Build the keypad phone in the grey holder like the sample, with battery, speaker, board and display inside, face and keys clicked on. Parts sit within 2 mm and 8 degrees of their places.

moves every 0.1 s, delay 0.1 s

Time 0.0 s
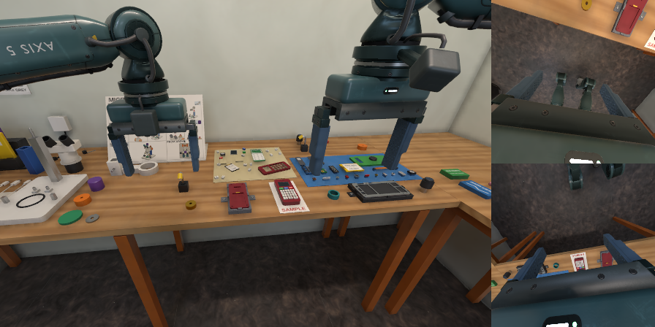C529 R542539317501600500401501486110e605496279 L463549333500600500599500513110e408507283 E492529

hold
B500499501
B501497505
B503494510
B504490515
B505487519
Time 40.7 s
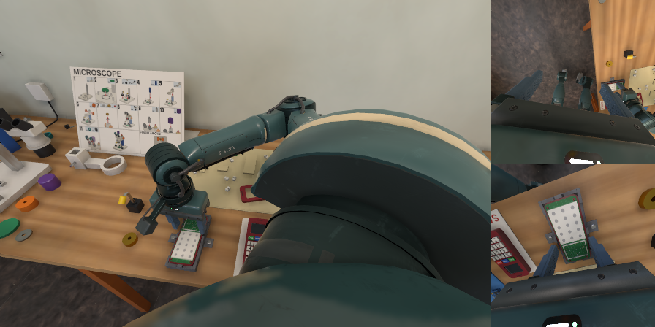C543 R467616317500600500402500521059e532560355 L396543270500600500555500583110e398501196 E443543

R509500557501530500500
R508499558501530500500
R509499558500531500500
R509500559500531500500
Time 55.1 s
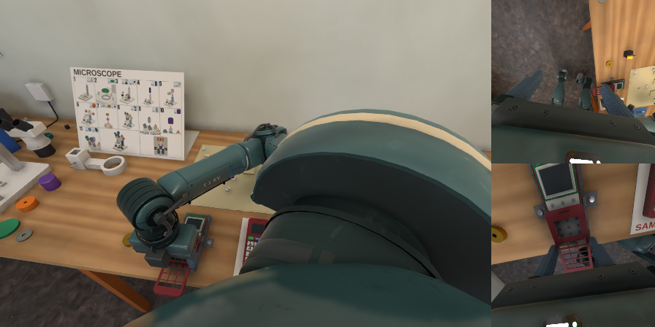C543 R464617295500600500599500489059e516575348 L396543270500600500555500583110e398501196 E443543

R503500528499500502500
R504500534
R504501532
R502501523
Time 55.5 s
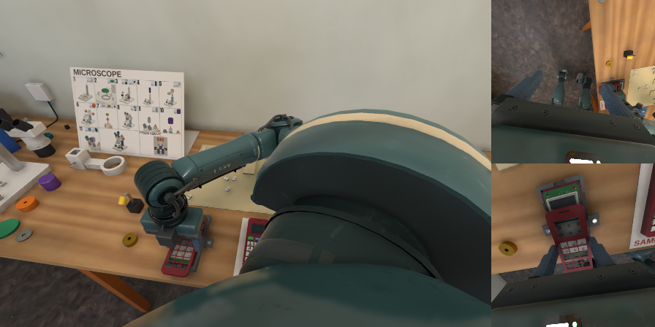C543 R465617306498600499599502489059e525570351 L396543270500600500555500583110e398501196 E443543

R501502513
R501502505
R500503501
R500503500
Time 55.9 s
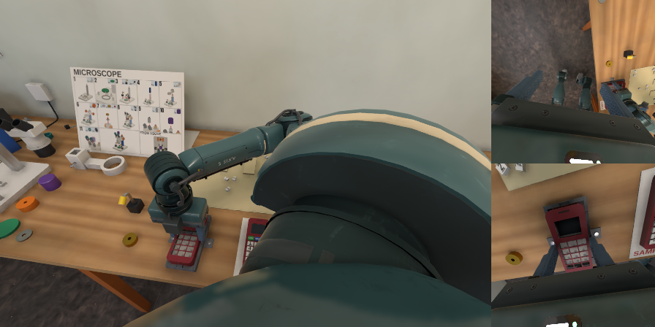C543 R466618311498600499599501489059e530568352 L396543270500600500555500583110e398501196 E443543

R500504500
R501503501
R502502501
R501501501500500500500
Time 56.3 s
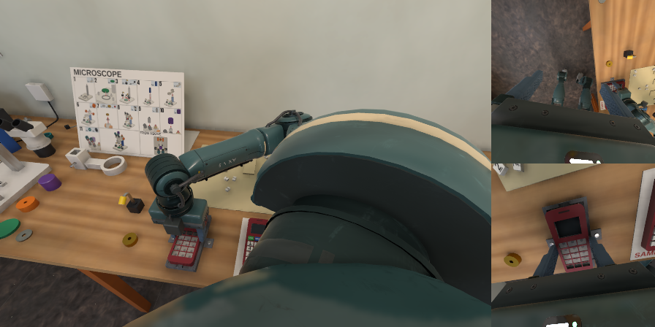C543 R466619311499600499599501489059e530568352 L396543270500600500555500583110e398501196 E443543

R500501499501500498500
R499501499
hold
hold
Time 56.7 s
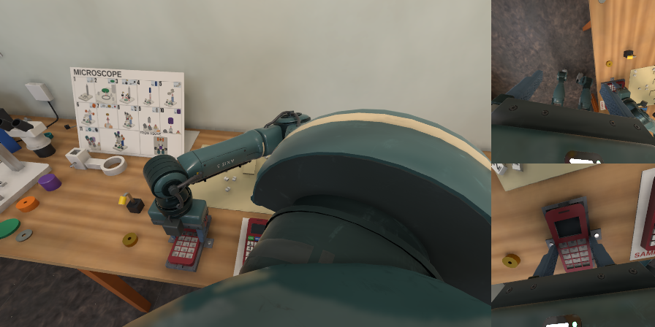C543 R466620311500600500599500489059e530569352 L396543270500600500555500583110e398501196 E443543

R500501500500500500510
R500501500500500500506
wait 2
R500499500
R500495501
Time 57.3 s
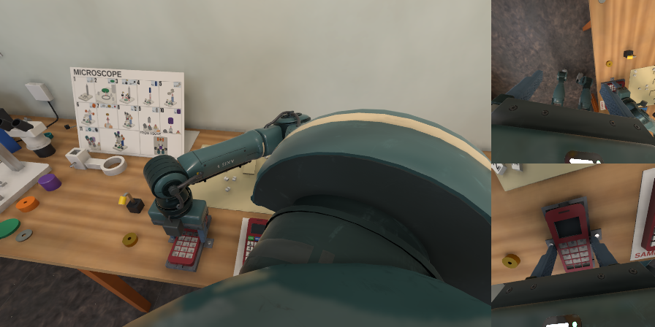C543 R466620311500600500599500489065e530569352 L396543270500600500555500583110e398501196 E443543

R500492501
R500493500
R500497500500501500500
hold
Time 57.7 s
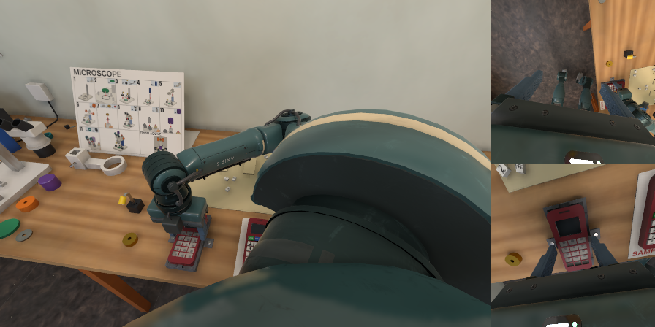C543 R466617312500600500599500489065e529568352 L396543270500600500555500583110e398501196 E443543

hold
R500500500500500500477
hold
hold
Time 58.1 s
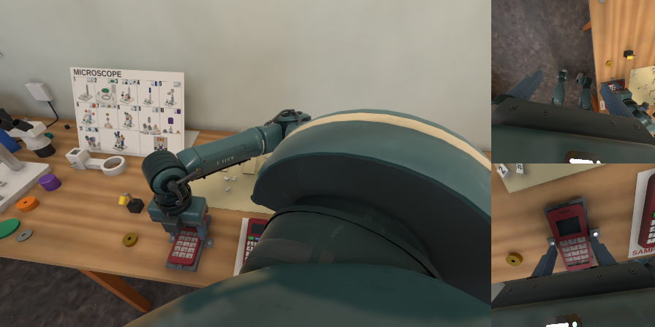C543 R466617312500600500599500488059e529568352 L396543270500600500555500583110e398501196 E443543

hold
hold
hold
R500501500
R500505500
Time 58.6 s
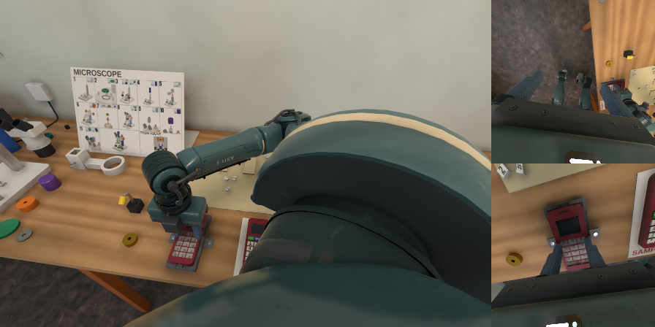C543 R466617312500600500599500488042e529568352 L396543270500600500555500583110e398501196 E443543

R500509500
R500511500
R500514500
hold
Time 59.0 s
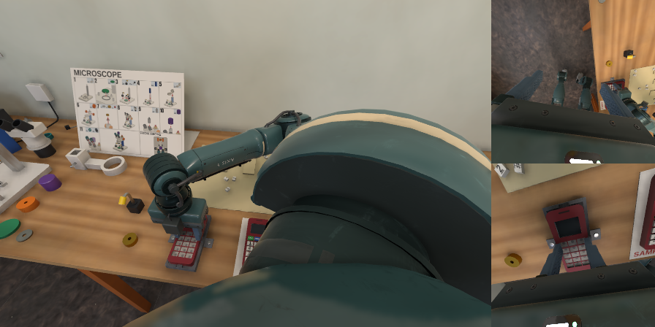C543 R466619312500600500599500488042e529569352 L396543270500600500555500583110e398501196 E443543

R500513500
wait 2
R501501501
R502491505
R507486523500499500500
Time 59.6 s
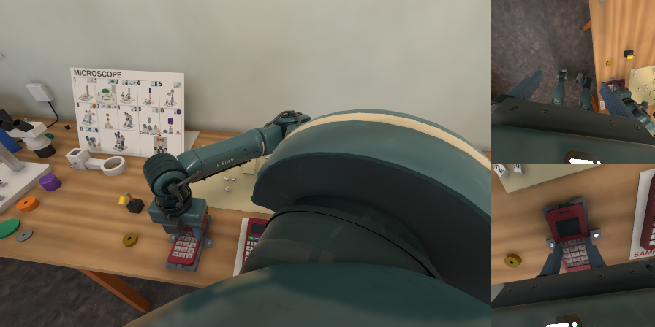C543 R466619312500600500599500489042e530568352 L396543270500600500555500583110e398501196 E443543

R512487540500498500481
R515493551
R517498556500498500500
R518500558
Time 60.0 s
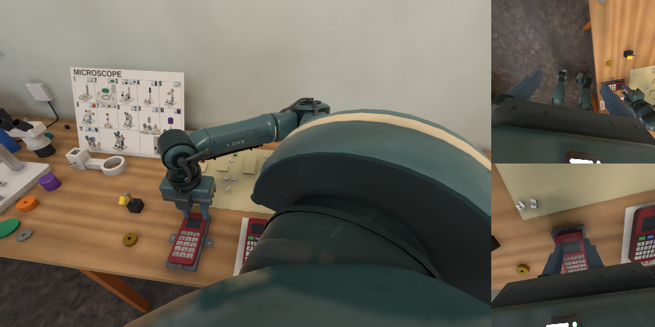C543 R472614329501600500600499490029e544558354 L396543270500600500555500583110e398501196 E443543

R517500557500498500500
R517500558
R517499557501498500500
R518499557501498500500
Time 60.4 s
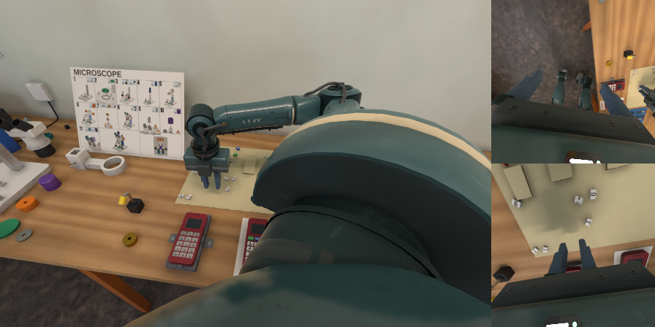C543 R478614351501600499600499492023e552552353 L396543270500600500555500583110e398501196 E443543

R518500557
R517501557500498500500
R517500556
R516501553500498500500
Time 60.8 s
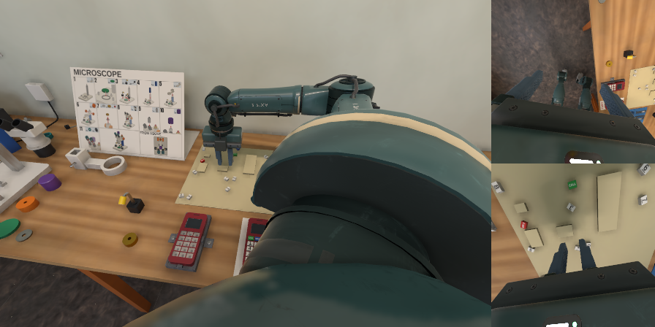C543 R486614375501600500600499495023e556549352 L396543270500600500555500583110e398501196 E443543

R514503547e491501503
R508511530501499500500
R503518514
R501515504
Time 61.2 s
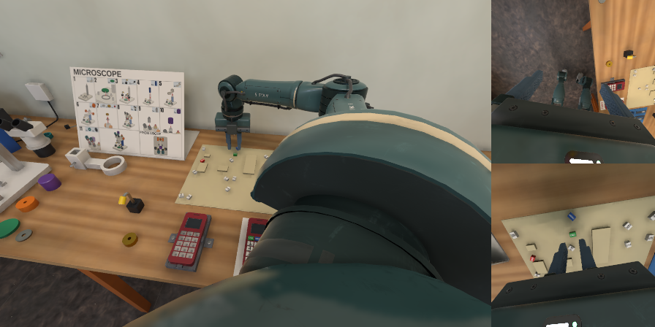C543 R491616395501600499600499497023e553550353 L396543270500600500555500583110e398501196 E443543

R500506501
hold
hold
hold
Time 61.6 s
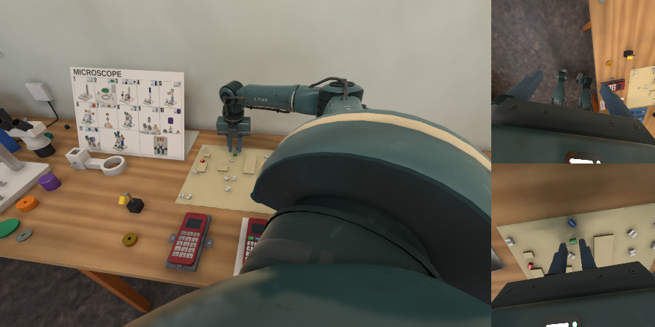C543 R492620396501600500600499497023e552551353 L396543270500600500555500583110e398501196 E443543

R500505500
R500510500
R500510500
R500507500
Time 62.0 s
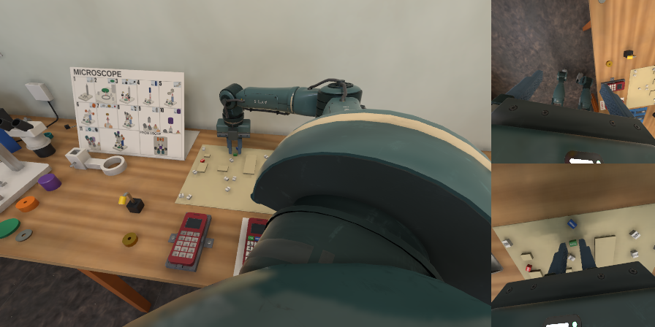C543 R491623396501600500600499497023e551552353 L396543270500600500555500583110e398501196 E443543

R500504500
R500502500500500500486
hold
hold
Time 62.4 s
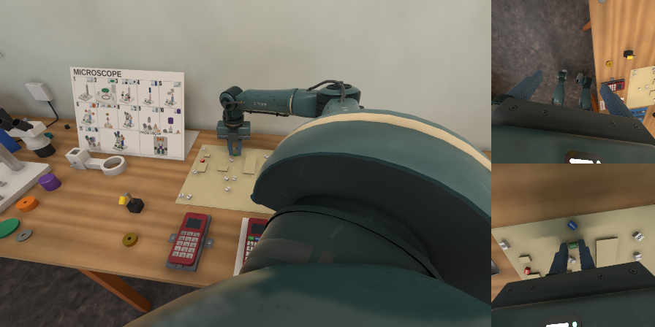C543 R491624396501600500600499497014e551552353 L396543270500600500555500583110e398501196 E443543

hold
R500498500
R500488500500500500495
R499477497
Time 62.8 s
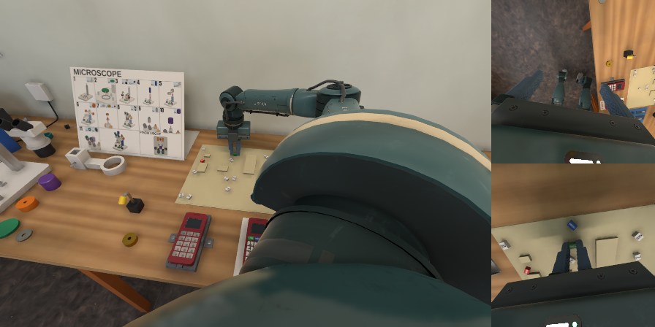C543 R492623396501600500600499497013e551552353 L396543270500600500555500583110e398501196 E443543

R494473484
R488476468
R484485455500501500500
R482495448500502500500
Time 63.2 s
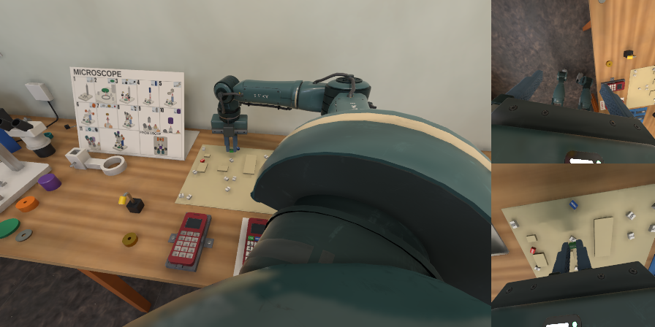C543 R488613386501600501600499497013e554549353 L396543270500600500555500583110e398501196 E443543

R481500445499502500500
R480501444499502500500
R479501443
R479501443500502500500
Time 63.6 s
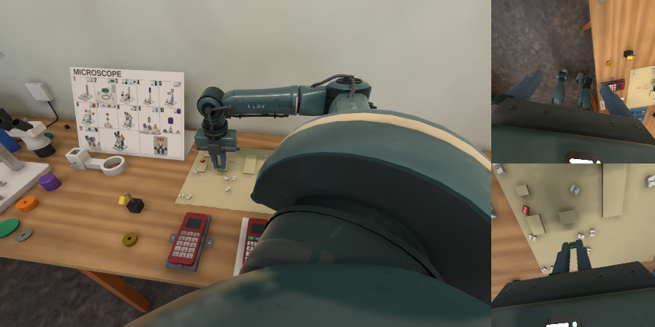C543 R480612363501600501600499494013e554549353 L396543270500600500555500583110e398501196 E443543

R480500444
R480500444499502500500
R480501443499502500500
R480501445499502500500e465517502
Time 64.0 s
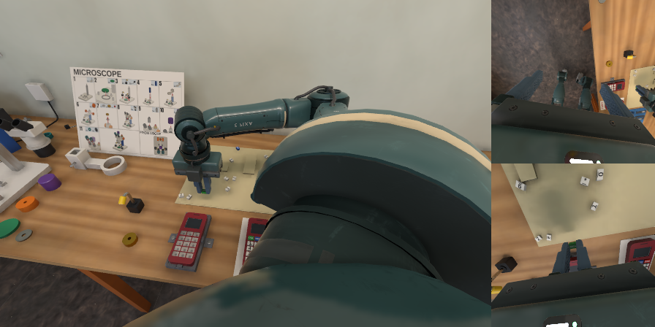C543 R471612339500600501600500491013e546555354 L396543270500600500555500583110e398501196 E443543

R481500448500502500500e463518500
R483500452
R488506464499501500500
R492510478
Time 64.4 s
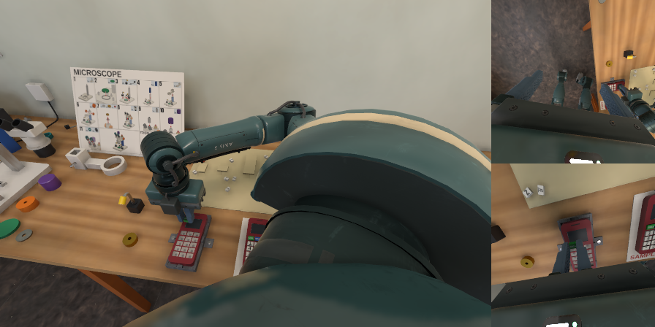C543 R464613317500600501599500490013e531564354 L396543270500600500555500583110e398501196 E443543

R496508490
hold
R500501500
hold
hold
